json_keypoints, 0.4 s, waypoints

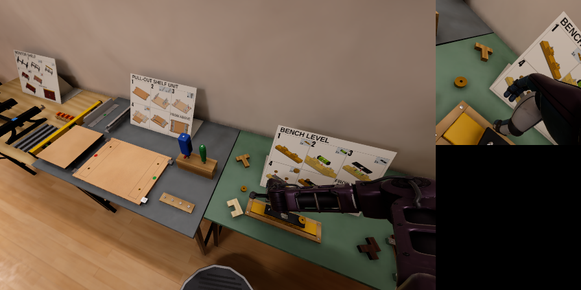R 453 -153 921, 0 0 -100, 98 -20 0, 42, tips 13 12 104, 20 66 105, 6 67 105, -8 34 55, -18 33 50. Base. Camera 127 7 1586, 64 9 -77, 13 -99 0
{"arm": {"points": [452.2, -153.5, 1041.0, 422.3, -146.9, 920.9, 483.0, -159.4, 921.1], "thumb": [12.9, 12.0, 104.1], "index": [19.9, 66.4, 105.1], "middle": [5.8, 66.8, 105.3], "ring": [-8.4, 34.0, 55.1], "little": [-18.4, 33.2, 49.7]}, "base": [0.0, 0.0, 0.000]}

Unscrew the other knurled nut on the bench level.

{"arm": {"points": [383.3, -274.1, 1040.8, 359.1, -255.4, 920.7, 407.5, -294.0, 920.9], "thumb": [13.0, 11.9, 104.1], "index": [19.9, 66.6, 105.1], "middle": [5.7, 66.6, 104.5], "ring": [-8.5, 34.2, 55.2], "little": [-17.9, 33.3, 49.0]}, "base": [0.0, -0.2, 0.000]}
